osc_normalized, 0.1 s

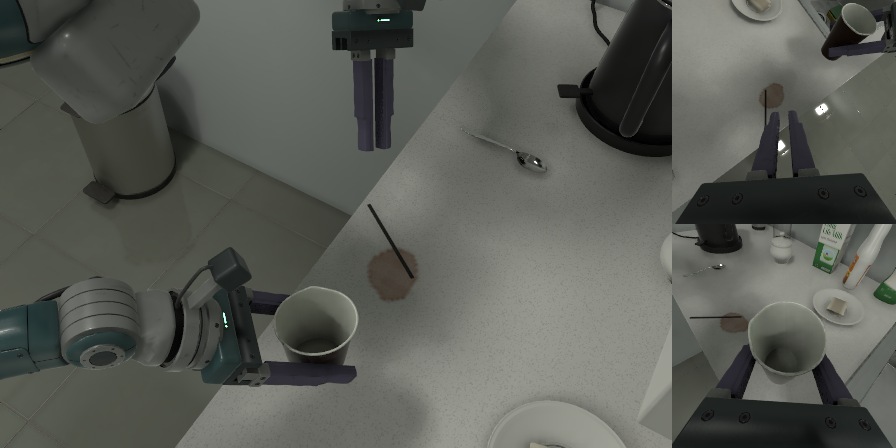R 385 -37 106, 57 61 -55, 73 -68 0, 59. L 304 182 153, 34 -49 -80, -51 -82 28, 12. Camera 553 -313 723, -31 52 -80, 85 52 1

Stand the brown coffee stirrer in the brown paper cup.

[0.000, 0.000, 0.000, 0.000, 0.000, 0.000, -0.47, -0.015, 0.021, -0.049, 0.003, -0.066, -0.002, 0.25]
